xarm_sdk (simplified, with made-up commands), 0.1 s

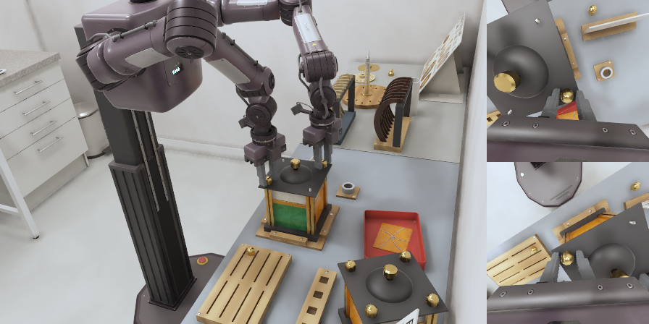R 387 -59 189, 0 0 -100, 43 90 0, 29. L 509 59 189, 0 0 -100, 43 90 0, 28. Base. Camera 805 -986 882, -40 75 -53, 91 40 -11
right.set_servo_cartesian([386.8, -59.3, 188.7, 180.0, 0.0, 154.5])
right.set_gripper_position(224)
left.set_servo_cartesian([509.1, 59.2, 189.2, 179.8, 0.0, 154.3])
left.set_gripper_position(220)
base.move(0.0, 0.0, 0.0)

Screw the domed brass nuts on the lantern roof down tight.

right.set_servo_cartesian([386.6, -59.7, 189.3, 180.0, -0.1, 155.3])
right.set_gripper_position(77)
left.set_servo_cartesian([509.4, 59.2, 189.1, 179.8, 0.1, 155.1])
left.set_gripper_position(77)
